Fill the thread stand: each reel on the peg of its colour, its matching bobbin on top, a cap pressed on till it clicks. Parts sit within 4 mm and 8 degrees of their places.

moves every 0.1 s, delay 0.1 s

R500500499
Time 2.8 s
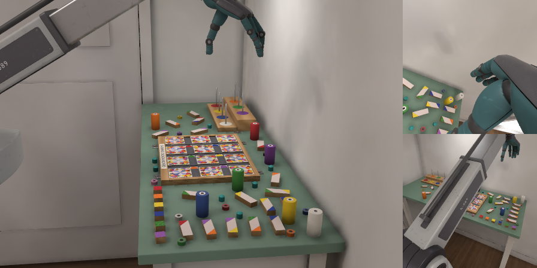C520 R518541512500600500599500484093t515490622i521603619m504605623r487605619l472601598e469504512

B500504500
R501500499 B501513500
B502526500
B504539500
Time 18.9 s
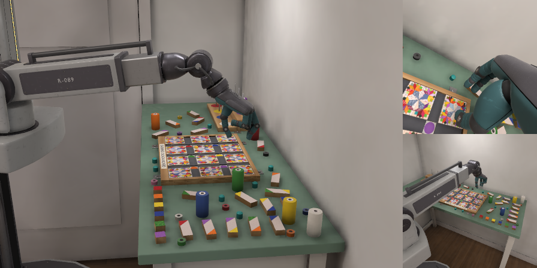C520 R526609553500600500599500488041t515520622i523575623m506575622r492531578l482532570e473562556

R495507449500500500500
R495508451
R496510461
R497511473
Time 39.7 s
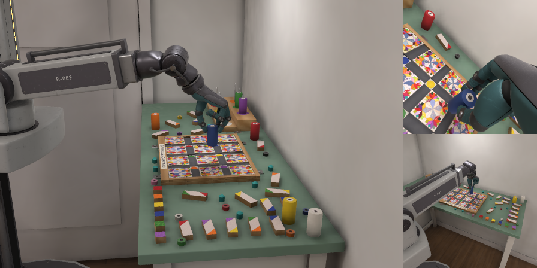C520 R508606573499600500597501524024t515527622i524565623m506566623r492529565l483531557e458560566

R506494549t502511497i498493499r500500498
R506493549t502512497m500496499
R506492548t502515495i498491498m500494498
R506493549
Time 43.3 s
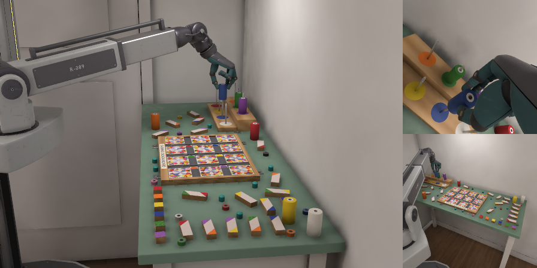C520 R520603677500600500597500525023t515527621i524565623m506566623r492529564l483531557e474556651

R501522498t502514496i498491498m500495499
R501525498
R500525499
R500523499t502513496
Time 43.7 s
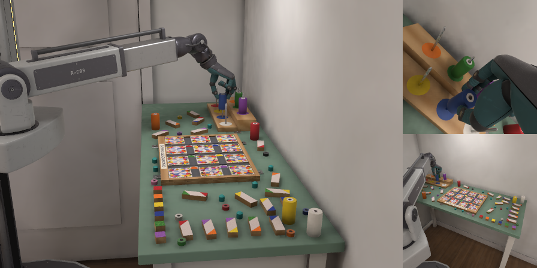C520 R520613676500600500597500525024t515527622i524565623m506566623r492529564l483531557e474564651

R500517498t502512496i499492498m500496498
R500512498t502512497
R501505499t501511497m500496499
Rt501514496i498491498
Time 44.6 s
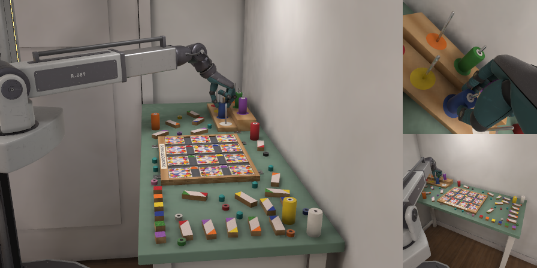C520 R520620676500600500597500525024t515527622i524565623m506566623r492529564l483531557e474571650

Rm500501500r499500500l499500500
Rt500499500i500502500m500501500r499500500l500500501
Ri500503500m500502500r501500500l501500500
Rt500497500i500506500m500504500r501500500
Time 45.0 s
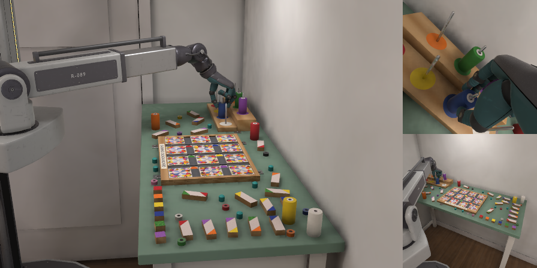C520 R520620676500600500597500525028t515525622i524567624m506568623r492529565l482531557e474571650

Rt500494500i500509500m500507500r500500503l500500502
Rt500494500m500507500r499501506l500499506
Rt500497500i500504499l500500510
Rl500500505
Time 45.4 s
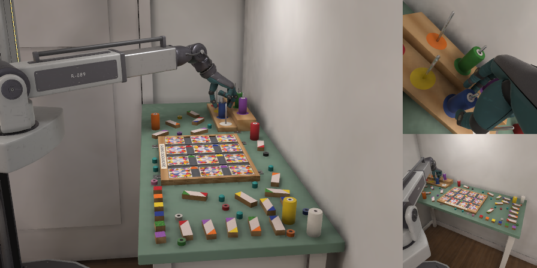C520 R520620676500600500597500525040t515520622i524575624m506575623r492529568l482530560e474571650

Rr500501503l500502508
Rr500501503
hold
Rr499501503
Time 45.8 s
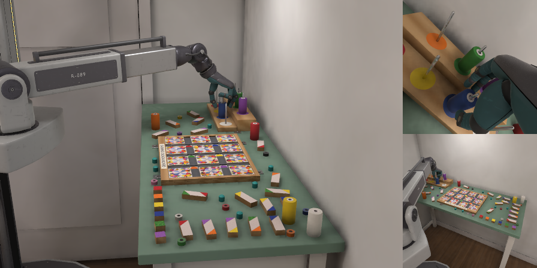C520 R520620676500600500597500525041t515520622i524576623m506576623r492531575l482532569e474571650

Rl500501502
Rr500500502
R500498499t500499500
R500489499r500500501l501500501
R501478497
R503472487
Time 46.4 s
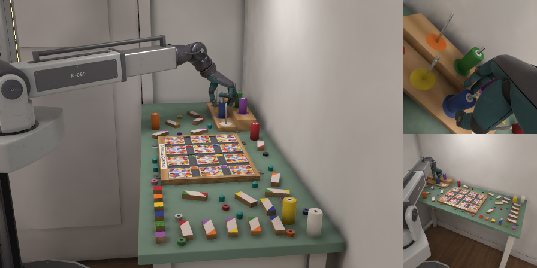C520 R519618676500600500597500525042t515519622i524576623m506576623r492532577l481532570e473569650

R505473474
R507481459
R508492450500499500500
R509498446
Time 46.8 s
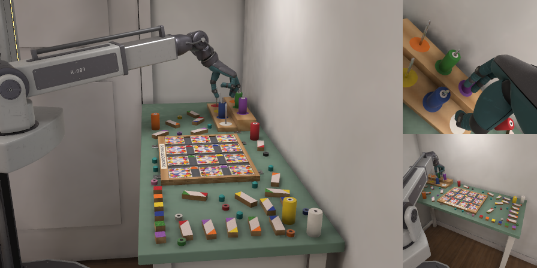C520 R522607663500600500597500525042t515519622i524576623m506576623r491532578l482532570e475560636

R509501447500499500500
R509501447
R509501446
R509501446500499500500
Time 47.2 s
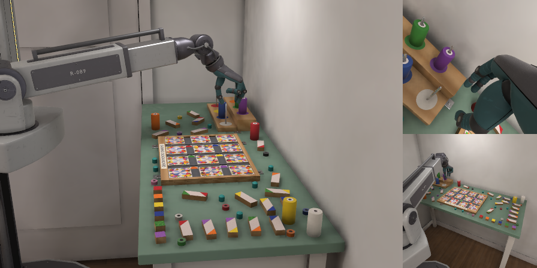C520 R525607642500600500596500527042t515519622i524576623m506576623r491532578l482532570e477561620

R509501446
R509501446
R509501447499499501500
R509502446
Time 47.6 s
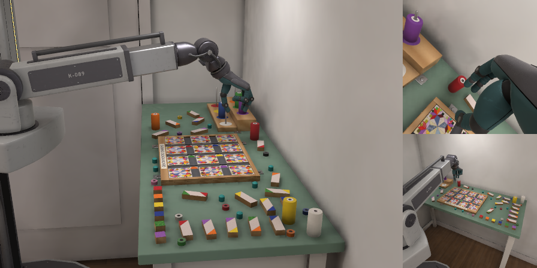C520 R529608619500600501596499528042t515519622i524576623m506576623r491532578l482532570e479561600

R509502446500499500500
R509501446
R509501446
R509501446499499500500
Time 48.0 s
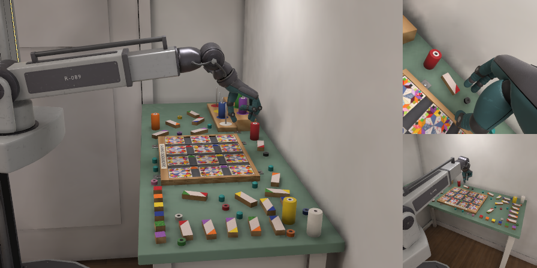C520 R533608595500600501596500529042t515519622i524576623m506576623r491532578l482532570e483562580

R509501446
R509501446
R508501446500500500500
R508501447500499500500
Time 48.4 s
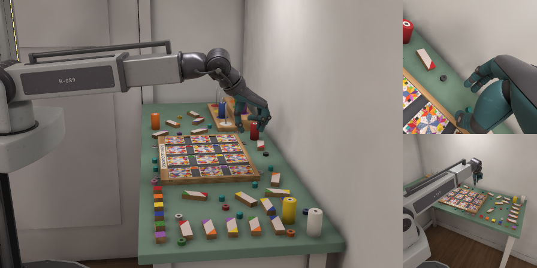C520 R537609569500600500595500531042t515519622i524576623m506576623r491532578l482532570e488562555

R509502447
R509502446
R509501446499499500500
R509501447
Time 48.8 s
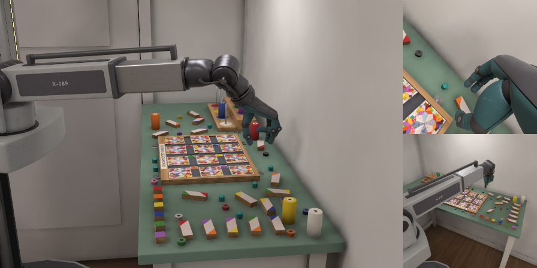C520 R541609548500600500595500531042t515519622i524576623m506576623r491532578l482532570e491562540

R509502447500499500500
R508502447
R508501446
R509501447
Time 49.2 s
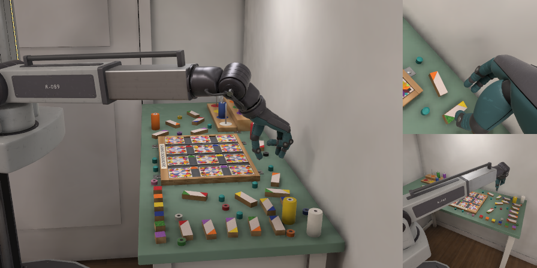C520 R545610521500600500594500533042t515519622i524576623m506576623r491532578l482532570e497563514

R509502447500499500500
R508504448
R508505450
R507508460499500500500
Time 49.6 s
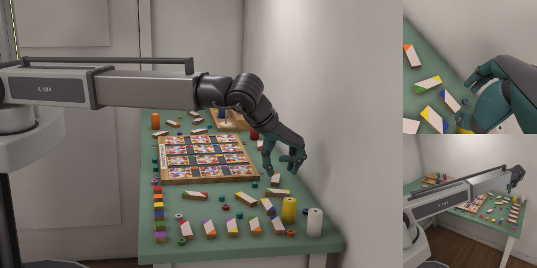C520 R549611498500600501594500534042t515519622i524576623m506576623r491532578l482532570e502564493

R505510473
R502507486
hold
hold
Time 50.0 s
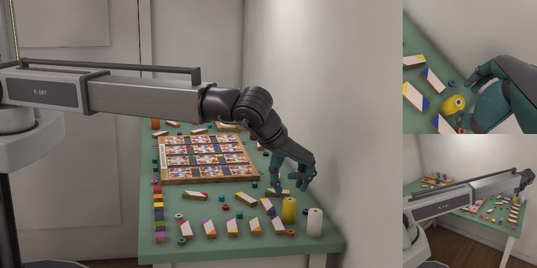C520 R551614488500600500594500534042t515519622i524576623m506576623r491532578l482532570e504566487

hold
hold
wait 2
R500500501
hold
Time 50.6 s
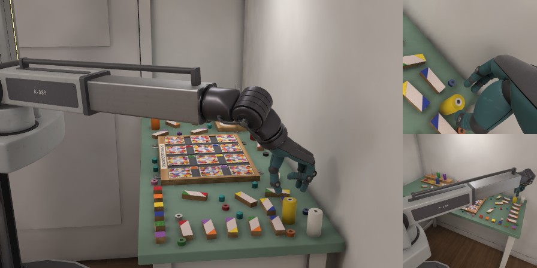C520 R550614488500600500594500534042t515519622i524576623m506576623r491532578l482532570e504566487

hold
hold
R500508500500499500500
R501515499
R501517499
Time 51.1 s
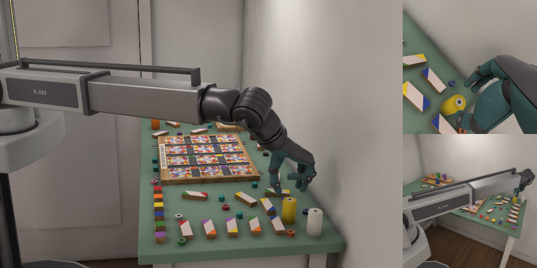C520 R550616488500600500594500535042t515519622i524576623m506576623r491532578l482532570e504568487

R500517500
R500514500
R500509500
R500505500
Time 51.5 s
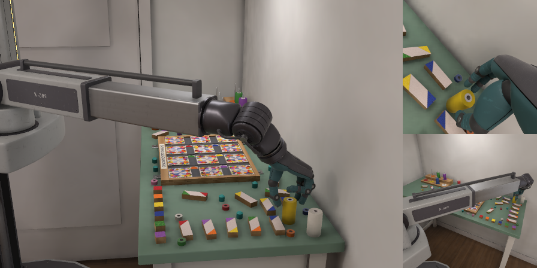C520 R551623488500600500594500535042t515519622i524576623m506576623r491532578l482532570e504574487

hold
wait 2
Rt500503500i500498500m500496499
Rt500507500i500494500m500494499
Rt500510500i500491500m500495500
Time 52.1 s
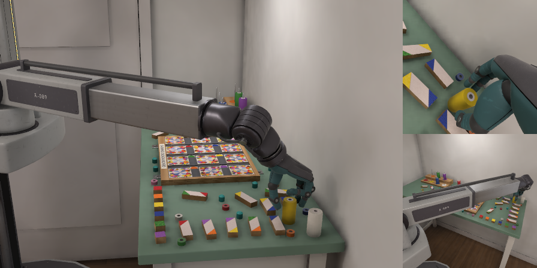C520 R551624488500600500594500535040t515520622i524575623m506574623r491532578l482532570e504575487

Rt500504500i500496500m500496500
Rt500503500i500497500m500496500
Rt500503500i500497500m500495500
Rt501503499i499500500m500499500
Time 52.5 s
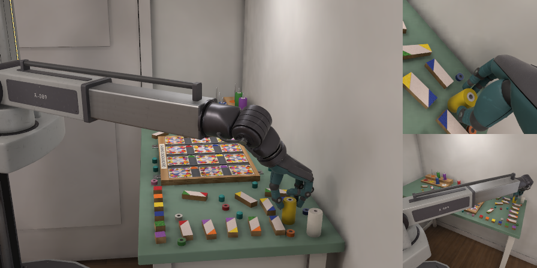C520 R551624488500600500594500535027t515526622i524568623m506569623r491532578l482532570e504575487

Rt501509498i499497500m500497499r500499497l501500498
Rt502515495i499495499m500494497r500499496l502499496
Ri499493498m500493497r500499496
Rt501515495i499491498m500491497r500499496l502500496
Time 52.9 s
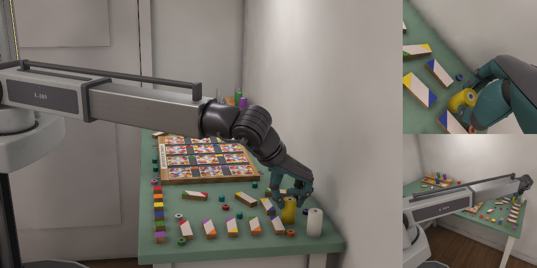C520 R551624488500600500594500535025t515529622i524568623m506568623r491531576l482532569e504575487

Rr500499496l502499496
Rr500499496
Rr500499496l501499496
hold
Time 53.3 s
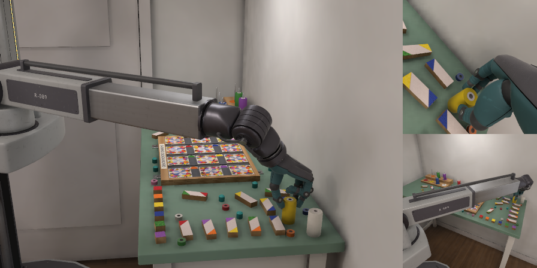C520 R551624488500600500594500535023t515529621i524567623m506568622r492530572l483530563e504575487

R500495500r500499496l501500497
R500486500r500499496l501500497
R499478507
R498471519r500500496
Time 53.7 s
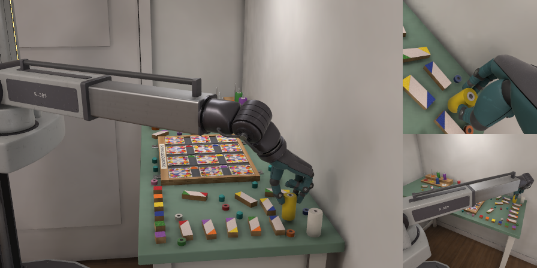C520 R550620488500600500594500535023t515529621i524567623m506568622r492529568l484530559e504573487

R495473533t500514496r500500496l500501499
R493479543
R493486549t501515495r500500497l500501499
R493491552t502517494m500491497r500500497
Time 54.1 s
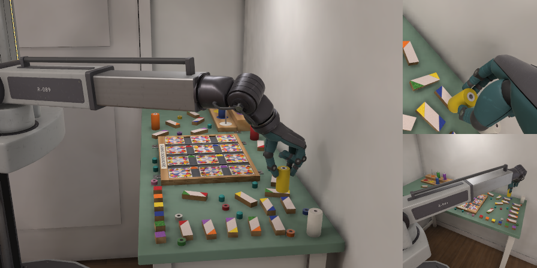C520 R548610504500600499594500535024t514529622i524567623m506568622r492529565l483531557e501563499

R492494553
R492495551
R492495552i499492498
R492495551
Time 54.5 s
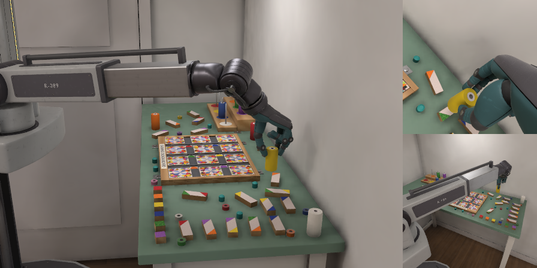C520 R544607528500600499594500535023t514529621i524567623m506568622r492529564l483531556e496560520

R492495551
R492495552
R493495552
R493496552
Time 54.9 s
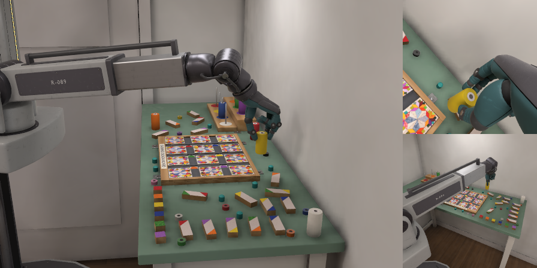C520 R540604554500600499594500535023t514529621i524567622m507568622r492529564l483531556e491558545

R492496552
R492495552
R492494551
R492495551
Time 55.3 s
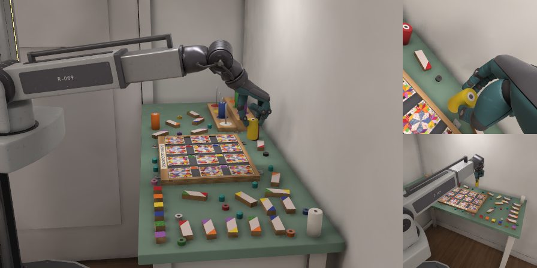C520 R537603575500600499594500535023t514529621i524567622m507568622r492529564l483531556e488557560

R492495551
R493495550
R492495551
R492495551
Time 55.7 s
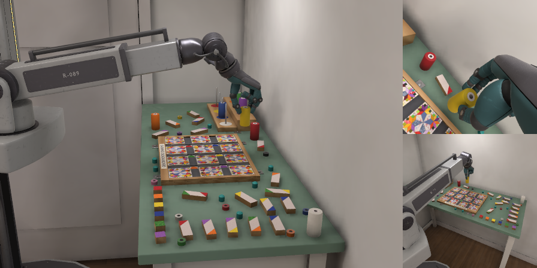C520 R532600600500600499594500535023t514529621i524567622m507568622r492529564l483531556e483555584

R492495552
R493495550
R493495551
R492495551
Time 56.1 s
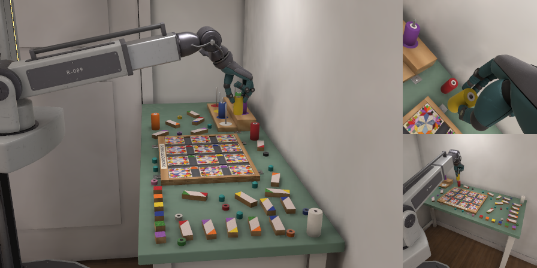C520 R529598624500600499594500535023t514529621i524567622m507568622r492529564l483531556e480553604

R492495551
R492495551
R492495551
R492495551
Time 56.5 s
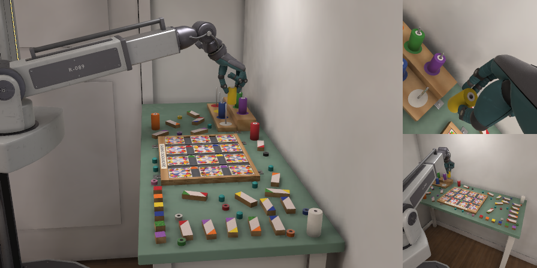C520 R525596644500600499594500535023t514529621i524567622m507568622r492529564l483531556e479551618

R493495550
R493495551
R492495551t503516495
R492496550
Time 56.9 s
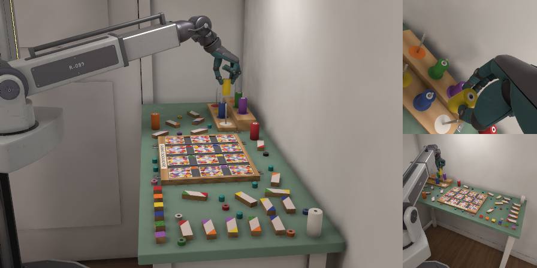C520 R521594671500600499594500535023t514529621i524567622m507568622r492529564l483531556e476549644

R492498550
R493501550
R494506543
R496512529
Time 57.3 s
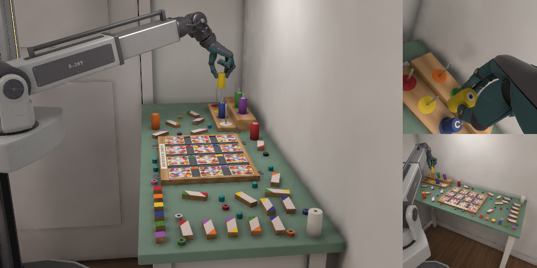C520 R517595692500600499594500535023t515529622i524567622m507568622r492529564l483531556e474549663

R497512516t501514496i499493499m499492498
Rt501511497i499495499m499494498
R501501499
hold
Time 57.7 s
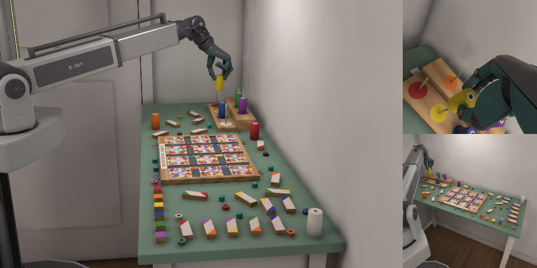C520 R517598697500600500594500535024t515529622i524567623m506567622r492529564l483531556e474552667

R501500499
hold
hold
R501499498
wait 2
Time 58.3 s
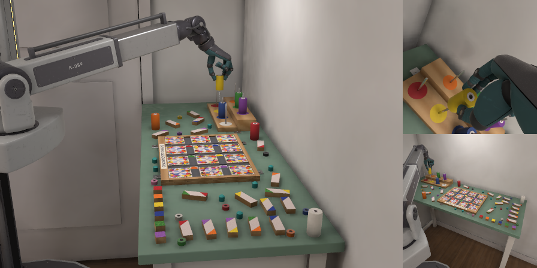C520 R517598697500600500594500535024t515529622i524567623m506567622r492529564l483531556e474552666

hold
R501504497t500511497
R501507496
R500509497
R500510498
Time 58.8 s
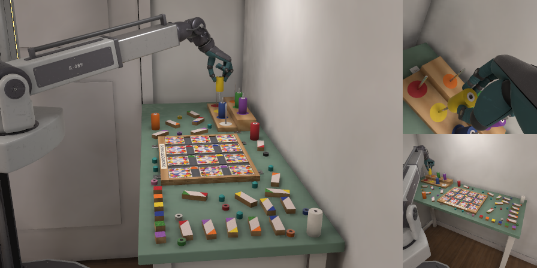C520 R517600696500600500594500535024t515529622i524567623m506567622r492529564l483531556e474554666

R501513499
R501517499
R500522498
R500525498
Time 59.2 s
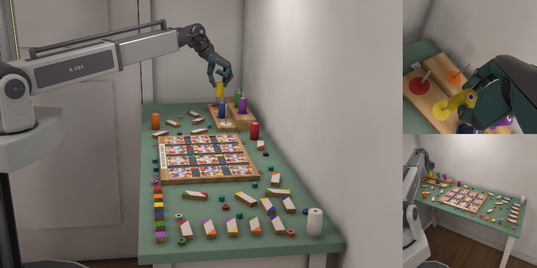C520 R517606696500600500594500535024t515528622i524567623m506567622r492529564l483531556e474559666

R501525499
R501523499
R501517499t500512496i499494499
R500511499
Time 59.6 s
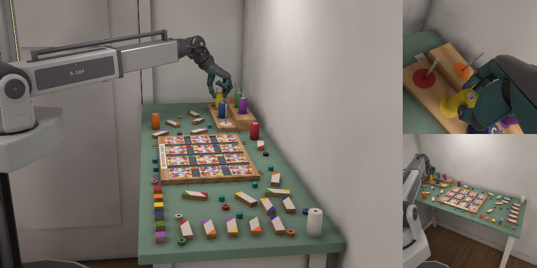C520 R517618696500600500594500535024t515529622i524567623m506568622r492529564l483531556e474570665

R500505499
Rm500493498
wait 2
R501500499t500506499i500497500m500497499r500500499
Rt500501500i500501500m500500499r500500499
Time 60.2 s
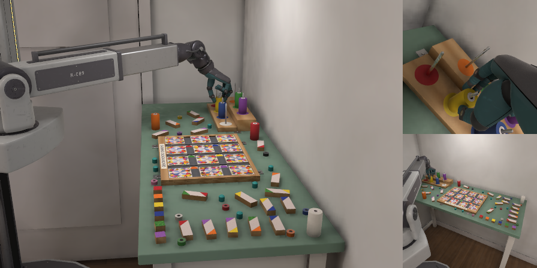C520 R517620696500600500594500535024t514529622i524567623m506568623r492529564l483531556e473571665

Rt500499500m500501500r499500500
Rm500501500r499500500
Rt500499500i500501500m500501500r500500499
Rt500499500m500501500r500500499
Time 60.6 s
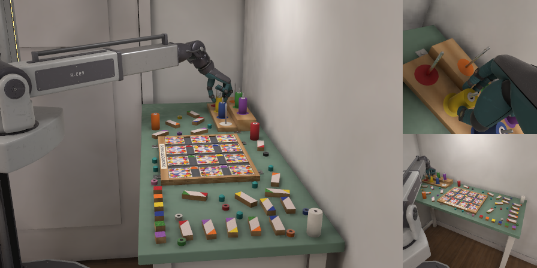C520 R517620696500600500594500535028t514527622i524569623m506570622r492529564l483531556e473571665

Rt500495500i500505500m500505500r500500501l500500501
Rt501493500i500507500m500506500r500501507l500499505
Rr500501506l500500510
Ri500503500r499503507l500500506
Rm501500500r499502507l500501508
